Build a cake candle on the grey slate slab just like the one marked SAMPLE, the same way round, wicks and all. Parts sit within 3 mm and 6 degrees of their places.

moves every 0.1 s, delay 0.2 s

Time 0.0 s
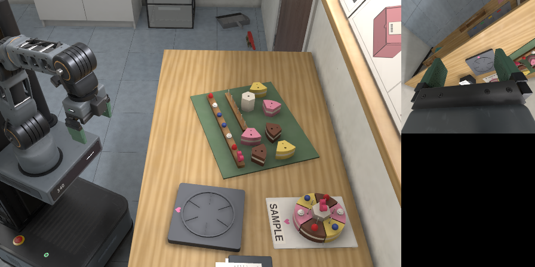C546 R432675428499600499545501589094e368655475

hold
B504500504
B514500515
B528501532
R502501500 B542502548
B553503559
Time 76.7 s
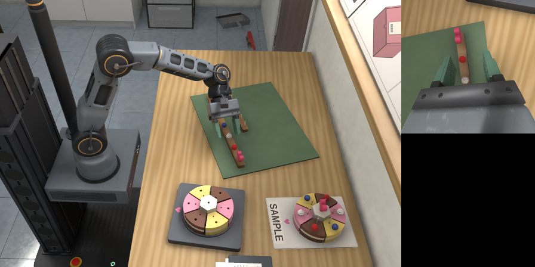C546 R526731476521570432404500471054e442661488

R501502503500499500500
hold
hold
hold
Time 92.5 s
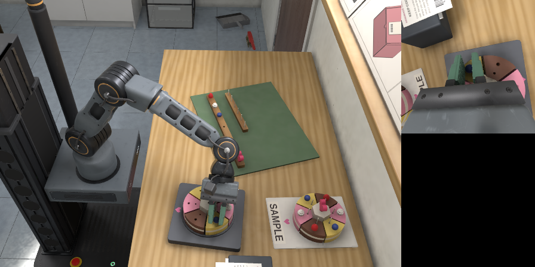C546 R511730390487570430402500519017e446664460

hold
hold
R500500500500500500510
hold
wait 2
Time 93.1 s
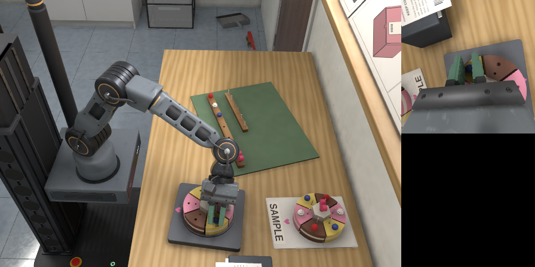C546 R511730390487570430402500519020e446664460

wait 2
R500497500
R500493500
R500487500
R500483501
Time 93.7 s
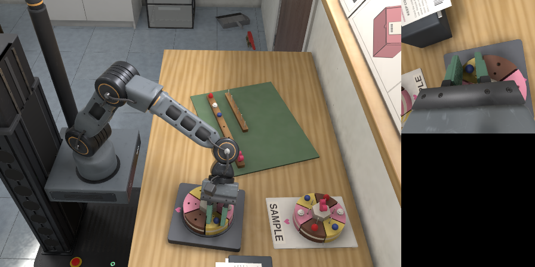C546 R511730390487570430402500519027e446664460

R502484508500498500500
R505490520500496500500
R510495536500493500500
R514497553500489499500
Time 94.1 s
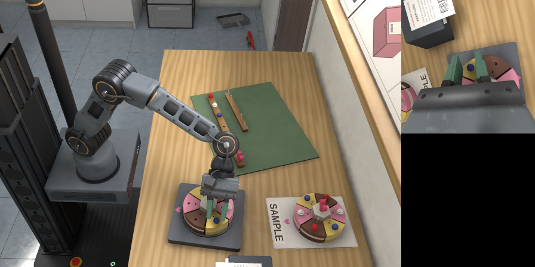C546 R511724391487570430402500518027e444663461

R517499565500486499500
R519502572500484500500
R520506573500483500500
R520509573501483500500
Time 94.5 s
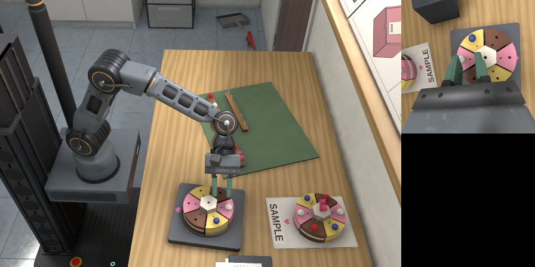C546 R516722411498570429400501503027e440660469

R520511573501483500500
R519515572501484501500
R517516565500485501500
R515516555500488500500
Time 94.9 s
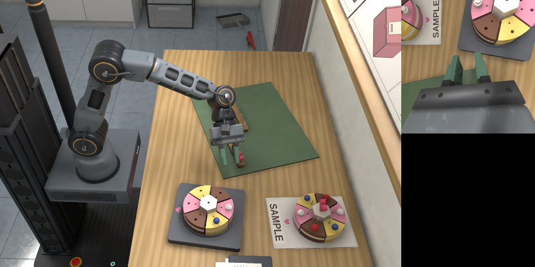C546 R525725442515570431402501479027e438658477

R511512540501491500500
R507508523501495500500
R503503509
hold
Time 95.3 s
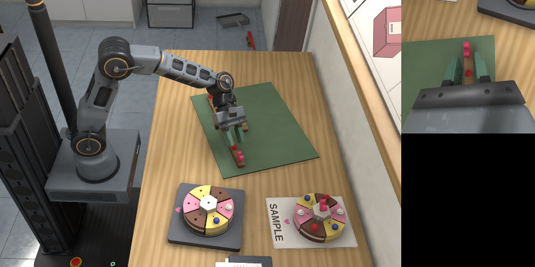C546 R531731465527570434407500462027e442660483

R500500500
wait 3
R500500500
hold
hold
R500504500
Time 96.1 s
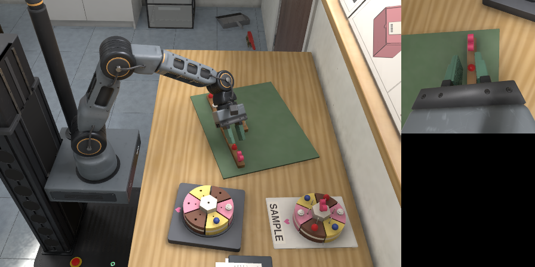C546 R532732467528571435408501461027e442661484

R500508499
R500514499500499501500
R500516499
R500515500
R500511500
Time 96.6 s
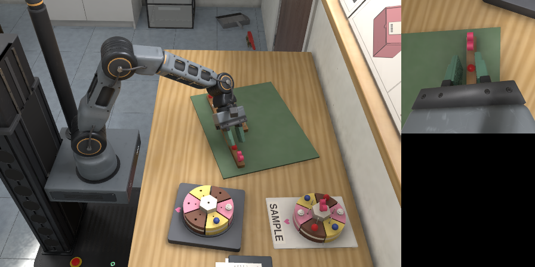C546 R532735467528571435408500461027e443661484

R500506500
hold
hold
hold
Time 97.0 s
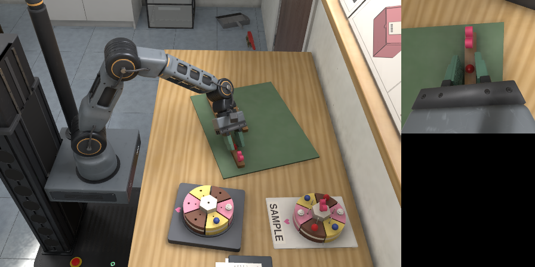C546 R532740467528571435408500460027e445662485

R500500500500500500489
hold
hold
hold
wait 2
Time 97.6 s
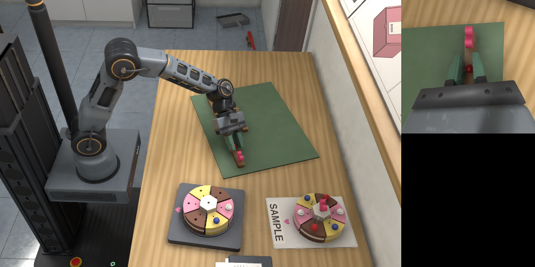C546 R531740467528571435408500460017e445662485

R500497500
R500493500
R500487500
R500483500
R498482495500502500500
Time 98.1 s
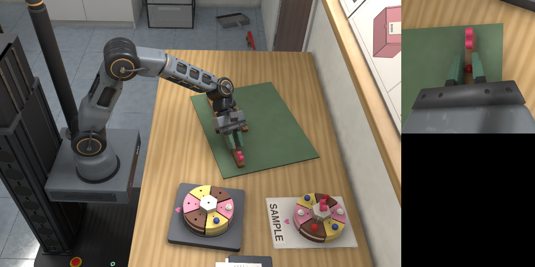C546 R531738467528571435408500460017e445662485

R496484487500503499500
R492485474500507499500
R487485460500511499500
R483486447500514499500
